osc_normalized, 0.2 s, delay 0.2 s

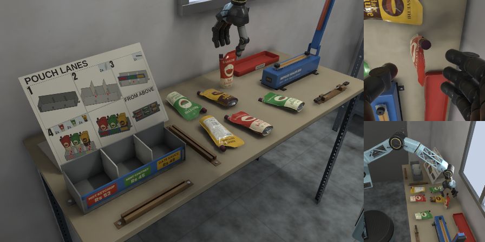R 812 -442 193, 13 -4 -99, 96 -26 14, 73, tips 0 -56 176, 30 41 178, 0 40 178, -30 41 178. Base. Camera 197 632 642, 52 -64 -56, -78 -63 0

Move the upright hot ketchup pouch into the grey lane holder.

[0.000, 0.000, 0.000, 0.000, 0.000, 0.000, 0.34, 0.000, 0.041, 0.000, 0.000, -0.010, 0.001, 0.000, -0.010, 0.001, 0.000, -0.010, 0.001, 0.000, 0.000, 0.000]
